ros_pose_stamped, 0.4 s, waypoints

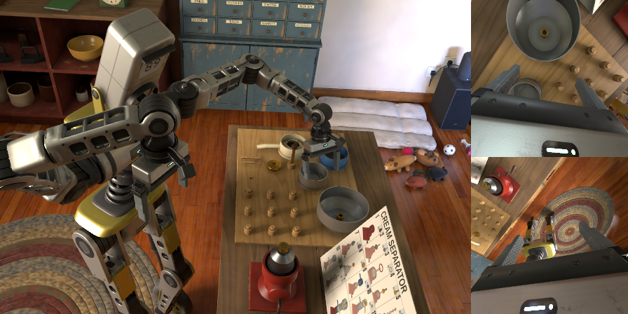R 354 -192 1330, 0 0 -100, 0 -100 0, 110. L 436 488 948, 27 -15 -95, -49 -87 0, 110. Base. Camera 840 -676 2036, -41 63 -66, 82 57 4
right_pose: {position: {x: 0.3542, y: -0.1925, z: 1.3299}, orientation: {x: -1.000, y: 0.000, z: 0.000, w: 0.001}}
right_gripper: {position: 0.1100}
left_pose: {position: {x: 0.4361, y: 0.4880, z: 0.9476}, orientation: {x: 0.956, y: -0.250, z: 0.151, w: 0.041}}
left_gripper: {position: 0.1100}
base: {forward: 0.0000, left: 0.0000, turn_left: 0.000}

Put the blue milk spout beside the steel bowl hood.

right_pose: {position: {x: 0.3542, y: -0.1924, z: 1.3298}, orientation: {x: -1.000, y: 0.000, z: 0.000, w: 0.000}}
left_pose: {position: {x: 0.4221, y: 0.5708, z: 0.9305}, orientation: {x: 0.981, y: 0.034, z: 0.189, w: -0.007}}
